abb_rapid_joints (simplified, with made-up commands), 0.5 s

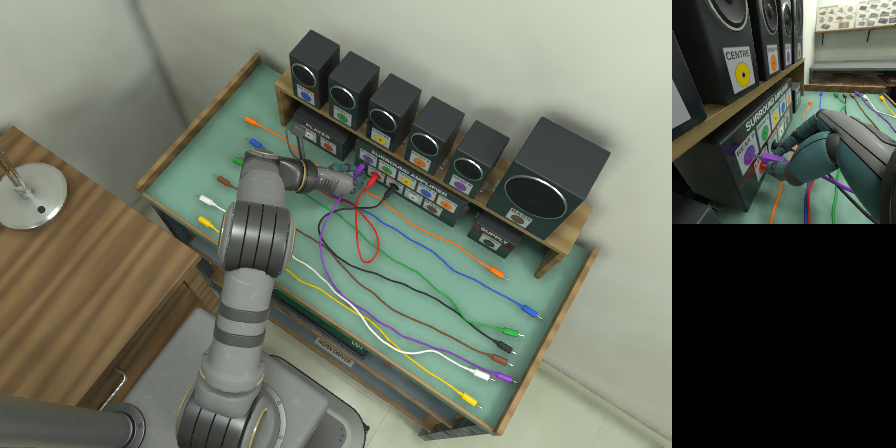R joints -16 47 19 98 91 -70 19, 564 101 83, 75 -7 -66, -5 -100 5, 3, tips 13 27 104, 13 48 106, 6 37 55. Torso joints 589. Base. Camera 111 -148 1062, 32 21 -92, 56 -83 0
MoveAbsJ [-15.9,46.9,18.8,98.3,91.5,-70.4,19.0], v10, fine, tool0;
g_MoveTo 2.6;
Set_thumb [13.2,27.3,104.3];
Set_index [13.3,47.9,105.7];
Set_middle [5.7,37.0,54.6];
Set_torso [589.0];
Set_base [0.0,0.0,0.0];

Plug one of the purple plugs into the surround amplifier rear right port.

MoveAbsJ [-15.7,48.3,18.4,95.6,91.3,-70.0,17.6], v30, fine, tool0;
g_MoveTo 0.0;
Set_thumb [14.1,33.9,102.4];
Set_index [14.4,41.5,103.6];
Set_middle [5.6,37.5,54.2];
